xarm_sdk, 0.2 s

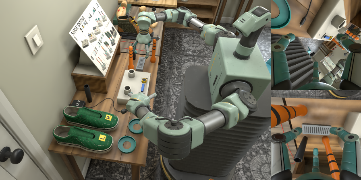R 485 -354 113, -1 0 -100, 48 88 -1, 86, tips 0 -51 146, 44 25 146, -44 25 147. L 433 84 128, -2 -70 -71, 90 -32 29, 124, tips 0 70 147, 61 -35 147, -61 -35 147. Base. Camera 369 772 951, 10 -67 -73, -99 -15 1
right.set_servo_cartesian([484.9, -354.0, 113.3, -179.7, -0.5, 151.4])
right.set_gripper_position(513)
right.move_thumb(0.0, -50.8, 146.5)
right.move_index(43.9, 25.4, 146.5)
right.move_middle(-44.4, 25.4, 146.8)
left.set_servo_cartesian([433.5, 84.3, 127.7, 157.8, 40.0, 56.0])
left.set_gripper_position(744)
left.move_thumb(0.0, 70.0, 146.7)
left.move_index(60.9, -35.0, 146.9)
left.move_middle(-60.9, -35.0, 146.9)
base.move(0.0, 0.0, 0.0)

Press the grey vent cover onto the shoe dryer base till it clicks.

right.set_servo_cartesian([484.0, -353.7, 60.8, -180.5, -0.2, 147.6])
right.set_gripper_position(512)
right.move_thumb(0.0, -50.8, 146.4)
right.move_index(43.5, 25.5, 146.2)
right.move_middle(-44.7, 25.5, 146.7)
left.set_servo_cartesian([433.7, 84.6, 127.6, 157.8, 40.0, 55.9])
left.set_gripper_position(747)
left.move_thumb(0.0, 70.2, 146.6)
left.move_index(61.4, -35.3, 146.1)
left.move_middle(-61.3, -35.3, 146.1)
base.move(0.0, 0.1, 0.0)
